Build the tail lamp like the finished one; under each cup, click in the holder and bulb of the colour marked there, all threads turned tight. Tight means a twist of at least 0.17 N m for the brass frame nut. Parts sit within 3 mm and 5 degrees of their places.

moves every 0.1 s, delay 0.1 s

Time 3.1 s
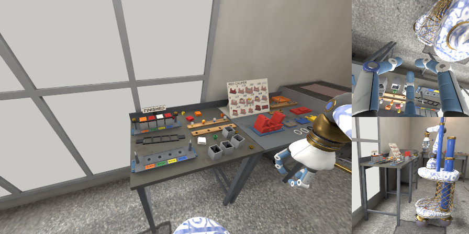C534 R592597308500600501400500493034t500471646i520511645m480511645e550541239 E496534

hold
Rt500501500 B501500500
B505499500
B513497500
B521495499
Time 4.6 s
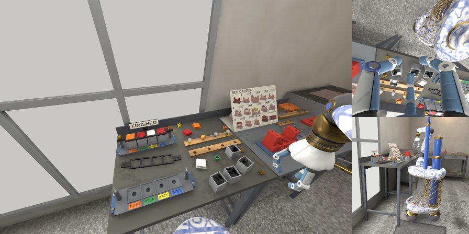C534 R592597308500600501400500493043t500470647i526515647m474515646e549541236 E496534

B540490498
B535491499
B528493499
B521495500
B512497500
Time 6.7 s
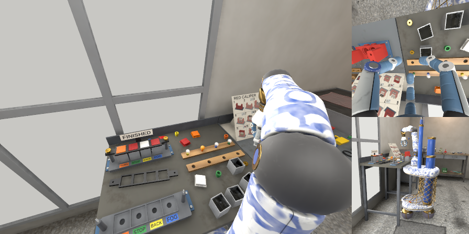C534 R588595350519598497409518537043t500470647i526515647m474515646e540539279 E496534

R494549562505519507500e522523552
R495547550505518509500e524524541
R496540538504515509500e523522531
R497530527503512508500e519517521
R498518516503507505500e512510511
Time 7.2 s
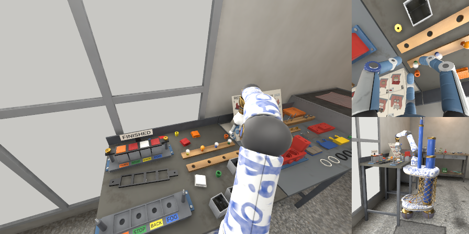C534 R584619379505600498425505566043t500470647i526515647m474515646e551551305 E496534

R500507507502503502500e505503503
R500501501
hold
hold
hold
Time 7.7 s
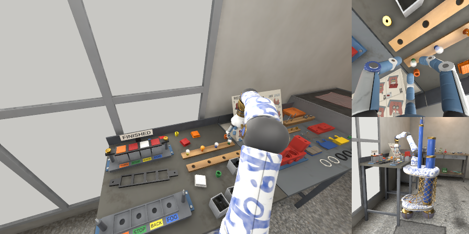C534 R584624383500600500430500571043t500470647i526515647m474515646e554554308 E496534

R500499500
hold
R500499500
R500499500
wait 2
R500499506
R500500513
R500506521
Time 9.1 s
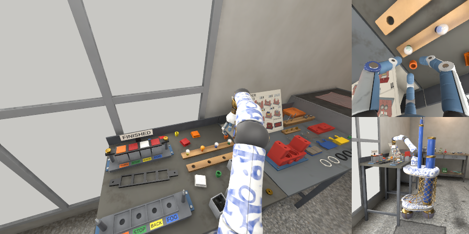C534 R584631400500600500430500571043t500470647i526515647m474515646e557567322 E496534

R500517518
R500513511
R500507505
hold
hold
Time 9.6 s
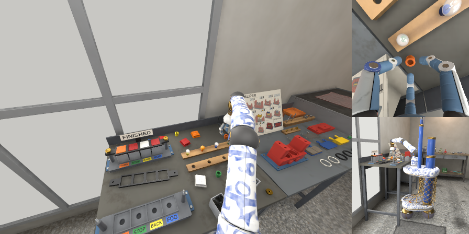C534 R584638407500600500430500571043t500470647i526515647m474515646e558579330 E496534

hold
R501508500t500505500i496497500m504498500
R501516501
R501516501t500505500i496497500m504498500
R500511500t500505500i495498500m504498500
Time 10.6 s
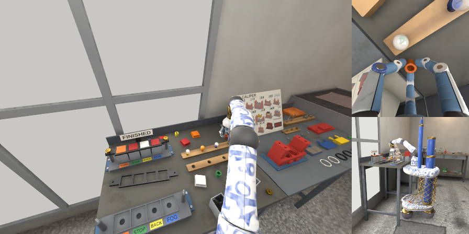C534 R584645408500600500430500571023t500481647i517510647m482510647e559579330 E496534

R500498500t500508496i490494495m509495495
R500492499t500516492i481489488m519489489
R497484497t500522488i474485481m526485482
R489478490500501500500
R480477483500502500500i476486483
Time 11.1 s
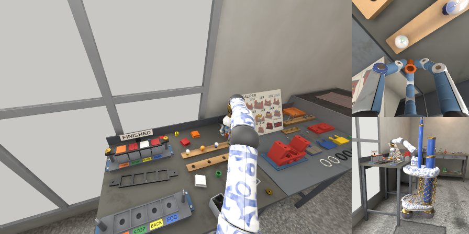C534 R583640407500600501430499571019t500483646i514509646m484509646e558578329 E496534

R471478474500503500500m525486484
R464480468500503501500
R459483464500503501500
R458486464500503500500
R457489464499503500500
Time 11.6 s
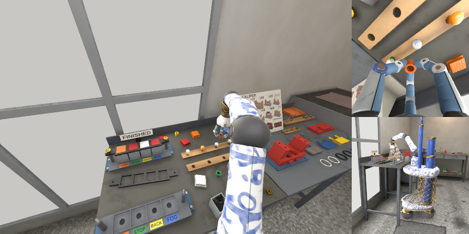C534 R566631392500600501434499575019t500483646i514509646m484509646e549557314 E496534

R457491463499503501500
R457492463499503501500
R457493463499503501500
R456494464499503501500
R457494464499503500500
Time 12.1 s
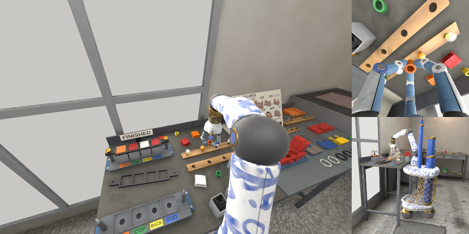C534 R544626372500600501438499578019t500483646i514509646m484509646e539544295 E496534

R457495464499503500500
R456496463499504501500
R456497464500504501500
R456497464500503501500
R456497463499503501500
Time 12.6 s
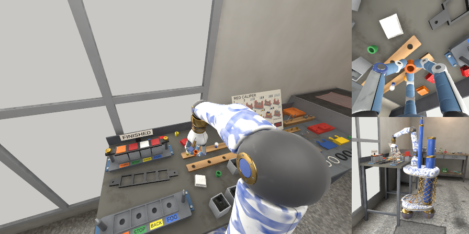C534 R521624353500600502443499582018t500483646i514509646m484509646e534538277 E496534

R456498464499503501500
R456499464499503500500
R456500464499503500500
R456500464499503501500
R455500464499503501500
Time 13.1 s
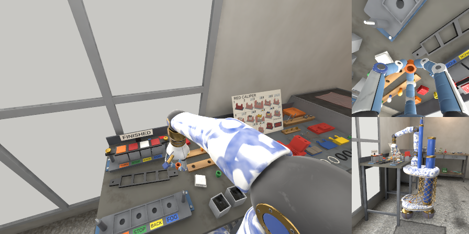C534 R499624334501600501447499585018t500483646i514509646m484509646e533537264 E496534

R455501464500504501500
R456502464500504501500
R456503464499503501500
R455504464499503501500i477485483
R455505464499503501500
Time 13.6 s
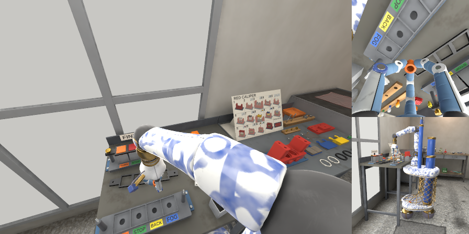C534 R476625314501600501452499588018t500483646i514509646m484509646e532537260 E496534

R456506464500503501500
R458508466500503501500
R459511468499503501500
R466513473499502501500
R473514479499502501500
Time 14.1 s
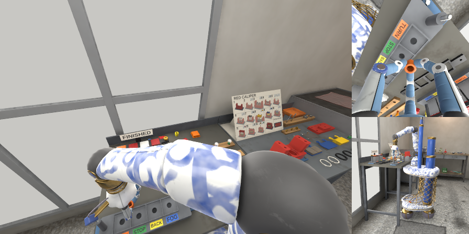C534 R455630296501600501457500590018t500483646i514508646m484509646e526538266 E496534

R484515487
R492515494
R498509498
R500503500500500501500
hold
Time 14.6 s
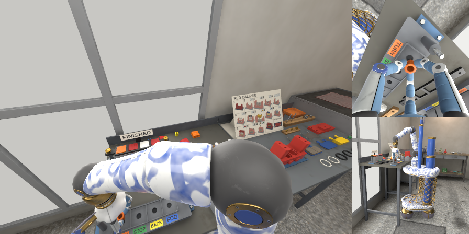C534 R449636291500600500459500591018t500483646i514508646m484509646e521539273 E496534

hold
R499503499499500501500t499525485i472483478m530484479
R499507497498500501500t499535473i460476460m541477461
R500508497t499538470i458475455m543476456
R500507499i458475454
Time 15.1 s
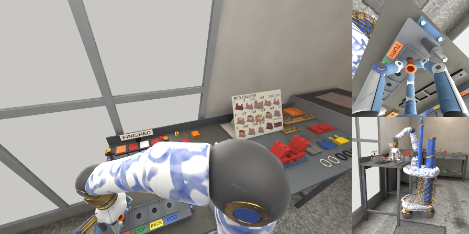C534 R449638291499600499459501591018t500484645i514509646m484510645e521539273 E496534

R500507500m543474456
R500508500t499536472m542474455
R500511501
R500513501
R500513501
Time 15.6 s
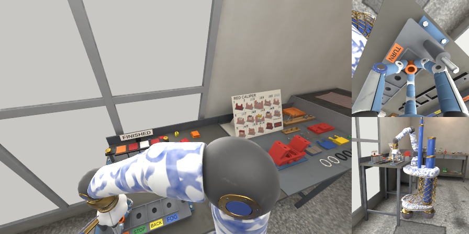C534 R449642290499600498459501591017t500485645i514509646m485510645e519540275 E496534

R500515502
hold
hold
R500507502
R500503501
R500500501
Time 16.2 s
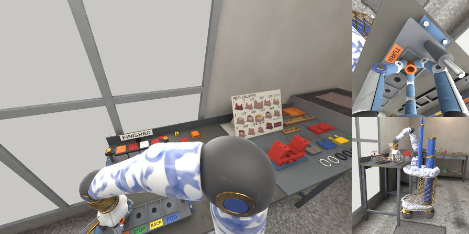C534 R449643290499600499459501591017t500484645i514508645m485509645e518540275 E496534

R500497501
R500496501
hold
hold
R500497501500499500500t500521489i474485482m526485483
Rt500501500i499500500m501500500
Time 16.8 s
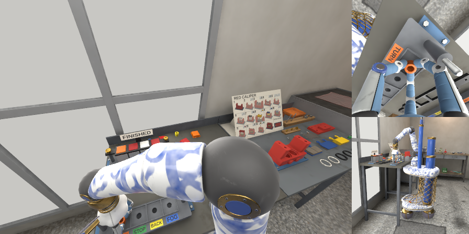C534 R449642290499600498459501591017t500484645i514508645m485509645e519540275 E496534

Rt500499500i501500500m500501500
R500497501t500499499i501500499m499501499
R500491501t500499499i500500499
R501485501500501500500t500499499i501501499m499501499
R505483504t500492500i509506500m492504501
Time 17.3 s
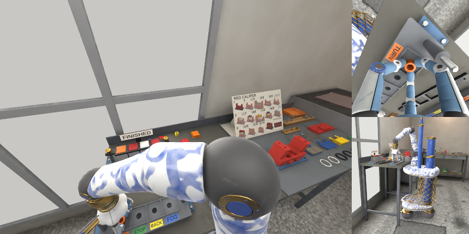C534 R449640290499600498458501591023t500480646i517509646m483510645e520539274 E496534

R510485510t500491501
R520486519t500492501
R530488526i503502501m497502501
R538490530
R542492533
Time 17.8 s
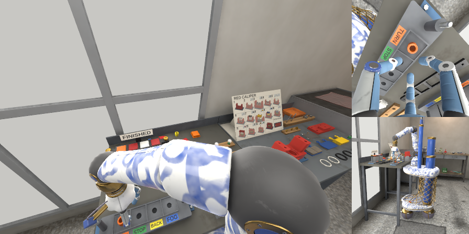C534 R457632298499600498459501591042t500471646i525515646m475514646e526538267 E496534

R545494533
R546496532m499500500
R548497530
R549498529
R550499527501500498500
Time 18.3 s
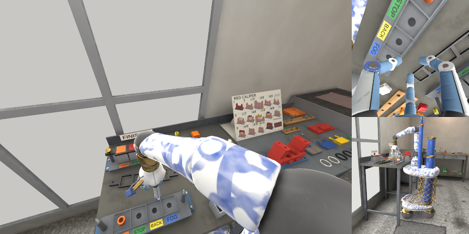C534 R480629315498600498459501591043t500470646i526515647m474515647e532537259 E496534

R550500526
R551501523
R552501521
R553502520
R554503518
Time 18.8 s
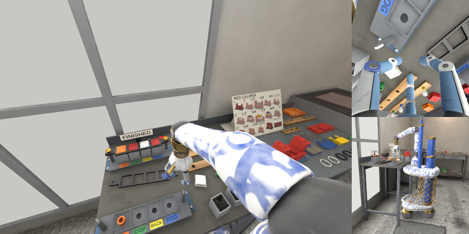C534 R506629328499600499459500591043t500470646i526515647m474515647e534537258 E496534

R555505516
R554505514
R554507513
R553508511
R547510508
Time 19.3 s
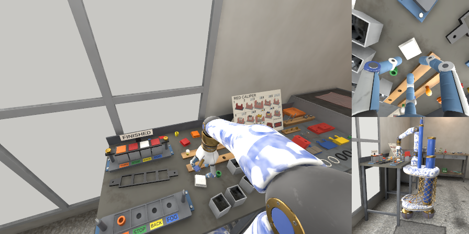C534 R534632336499600500459500591043t500470646i526515647m474515647e535537262 E496534

R538511506
R527512504
R517512502
R508508501
hold
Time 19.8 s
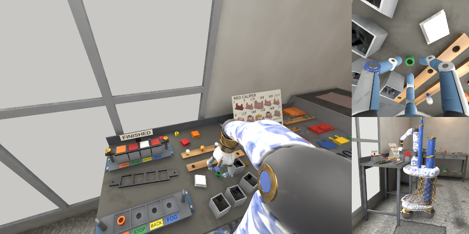C534 R552638339499600500459500591043t500470646i526515647m474515647e537537269 E496534

hold
hold
R499508500t500505500i495497500m505498500
R499516501
R499516501i495497500m505498500
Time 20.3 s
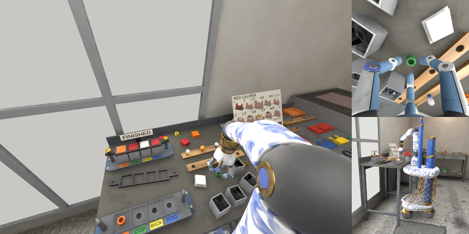C534 R552639339500600500459500591042t500471646i525514647m475515647e537537270 E496534

R500512500t500505500i495497500m504497500
R500506500501500500500i495497500m504497500
R500502500t500504500i495497500m504497500
Rt500505500i495497500m505497500
R500500500500499500500i495497500m505497500
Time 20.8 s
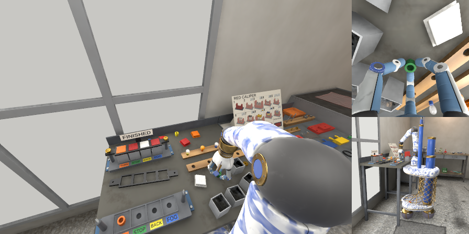C534 R552645339500600500459500591025t500479646i517510647m481511647e538538272 E496534

Rt500501500i498499499m502499499
R500499500500500500500t500508496i488493493m512493493
R499493500t500516492i479488486m521488487
R497486500t500521488i473485481m526485482
R488481499i474486483m525485483
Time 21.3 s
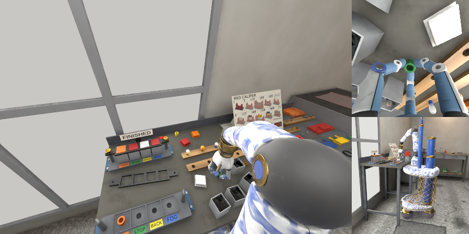C534 R552644339500600500458500591020t500481646i515508646m484509646e538538271 E496534

R476479497t500520489i475486483
R463480495t500519490
R455483493
R450486491
R448489488
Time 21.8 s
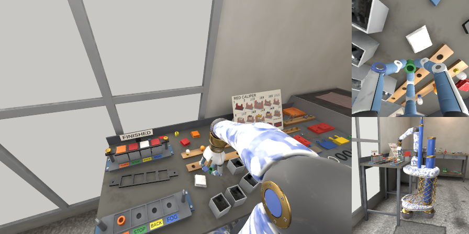C534 R538634337500600501458500591019t500482646i515508646m484509646e536537263 E496534

R448491486
R449493484
R449494481
R450496479
R450497476
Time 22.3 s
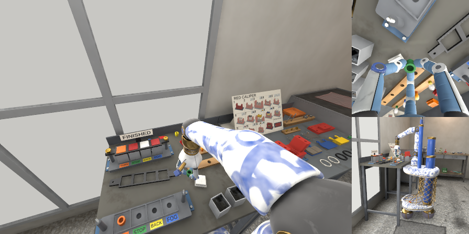C534 R511629329501600501458500591019t500482646i515508646m484509646e534537257 E496534

R452498474
R453499472
R454500470
R455502468
R457504466499500502500
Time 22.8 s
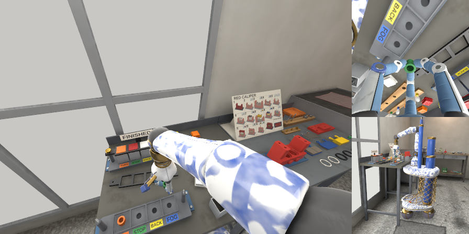C534 R486628315501600500458500591019t500482646i515508646m484509646e533537255 E496534

R461506466
R465508468
R471510473
R478512479
R488513487i474487483m524484484
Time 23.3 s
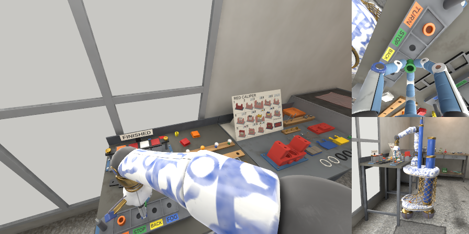C534 R467632298500600500458500591019t500482646i515508646m484509646e531537259 E496534

R494513494
R498509498
hold
hold
hold
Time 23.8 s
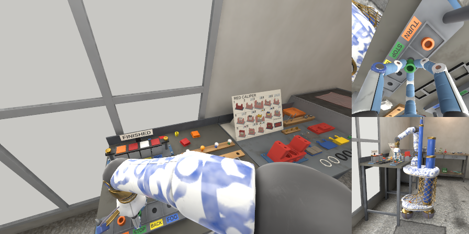C534 R464637295499600499458500591019t500482646i514509646m484509646e529537262 E496534

hold
hold
R500500501
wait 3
R499503500t500523486i470483478m529482478
R499506500t500534475i459477459m541476460
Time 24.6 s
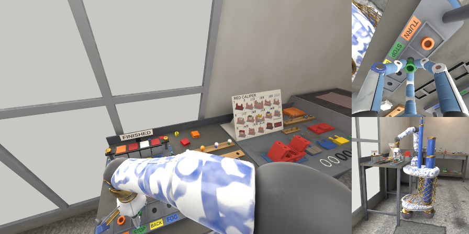C534 R463637295499600499458500591019t500482646i514509646m484509646e529537262 E496534

R499507500t500537472i457476454m543475455
R500507500m543475454
R500507500i458475454
R500507500t500535474i458474454
R500510500
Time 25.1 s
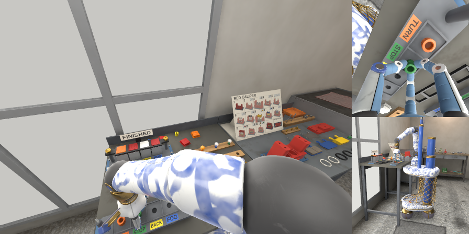C534 R463640295499600499458500591017t500484644i513509645m484509646e527537264 E496534

R500514500
R500514500
R499514500
R499512500m542475456
hold
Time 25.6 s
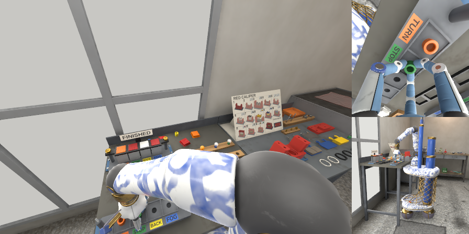C534 R463643295499600500459500591017t500483644i514508645m485509645e526538266 E496534

hold
R499508500
R499504500
R499501500
R499498500
R499498500
hold
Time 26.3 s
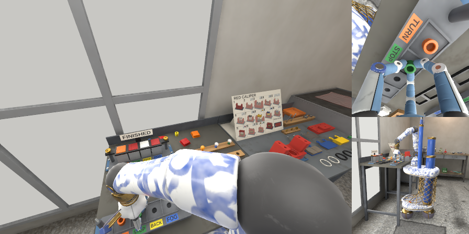C534 R463642295499600499459500591017t500483645i514508645m485509645e527537265 E496534

hold
Rt500520489i474485482m526485483
Rt500500499i499500500m501500500
Rt500499500i501500500m499500500
R499498500t500499500i501501500
R500491500t500499499i501501499m500500499
R501483501t500498499i501501499m499501499
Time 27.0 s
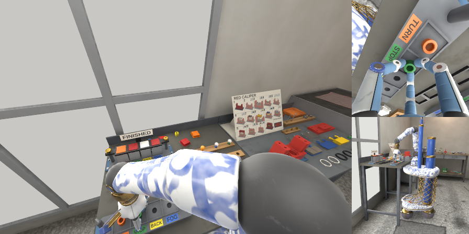C534 R463641295499600499458500591023t500480645i516509646m482510646e527537265 E496534

R503478507t500494500i506504500m496503500
R505476517500501499500t500494502i506504501m495503501
R509476530i506503501
R513477541500501500500
R516479548500502500500
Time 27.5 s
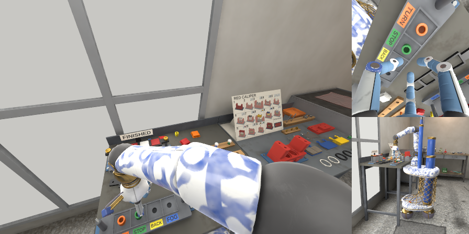C534 R466630304499600499459500591035t500474646i522513646m478513646e529537262 E496534

R517481552m499500500
R518485553501502499500
R518487554501502499500
R517489553
R517490555501502500500
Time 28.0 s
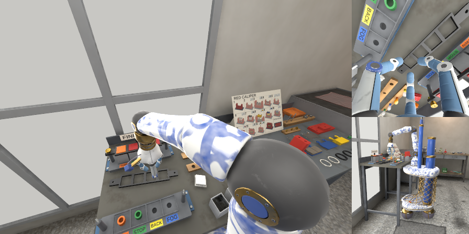C534 R475621331499600499462501593037t500473646i523513646m477513646e528538272 E496534

R518492555
R518493554501502499500
R518495555501502499500
R517497555501502500500
R517499555501502500500
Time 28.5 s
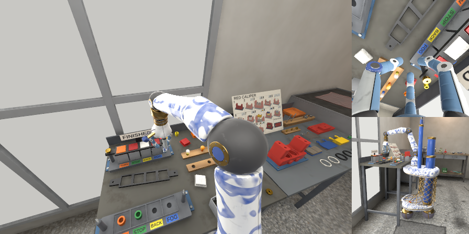C534 R484617360500600499465501594037t500473646i523513646m477513646e526543290 E496534

R517501555
R517503555501502500500
R517506555501502500500
R516510554
R515515553501501499500
